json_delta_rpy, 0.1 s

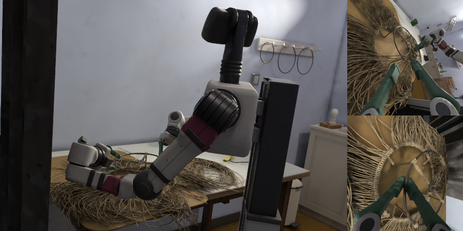R 274 -336 859, 12 61 -78, 79 42 45, 0. L 418 -65 924, -23 -90 -36, -33 -28 90, 28. Camera 79 1144 1355, 11 -97 -19, -98 -13 11

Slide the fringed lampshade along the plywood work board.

{"right": {"position": {"x": -3.1, "y": 3.5, "z": 0.1}, "rotation": {"roll": 0.2, "pitch": 0.1, "yaw": -0.6}}, "left": {"position": {"x": 0.1, "y": 0.3, "z": 0.0}}}
